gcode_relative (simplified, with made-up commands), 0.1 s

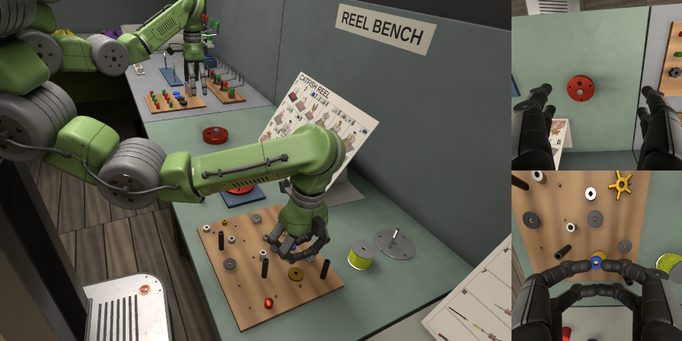R 521 -350 83, 1 -1 -100, 99 11 1, 11, tips 18 -14 130, 18 13 130, -18 6 127, -18 -6 127. L 444 372 199, 0 0 -100, -1 100 0, 126, tips 18 74 147, 18 -74 147, -18 -74 147, -18 74 147. Base. Camera 273 -710 588, 30 76 -57, 94 -33 6

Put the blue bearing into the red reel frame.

T1 G91 G1 X-1.1 Y24.4 Z5.1 A0.2 B-0.1 C2.3 S0.4
T1 M100 (index) 0.0 0.8 1.0
T1 M100 (ring) 0.0 -0.6 1.3
